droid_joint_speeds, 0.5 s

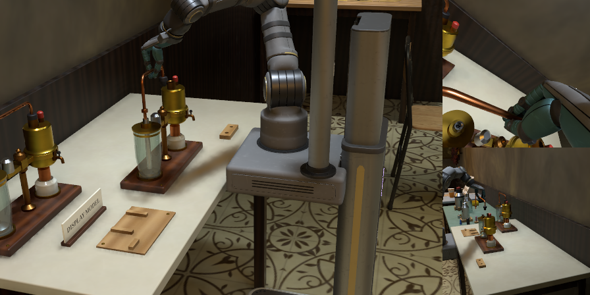R joints 71 37 130 118 -68 86 91, 382 133 301, 6 0 -100, 93 -36 6, 0, tips 13 34 103, 20 40 105, 5 41 103. Torso joints 520. Base. Camera -230 1491 733, 28 -87 -40, -96 -29 -3

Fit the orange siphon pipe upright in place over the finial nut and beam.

[0.18, 0.11, -0.03, 0.06, -0.11, 0.03, -0.02, 1.00, 0.000, 0.000, 0.000, 0.000, 0.000, 0.000, 0.000, 0.000, 0.000, 0.000, 0.000, 0.000, 0.000]
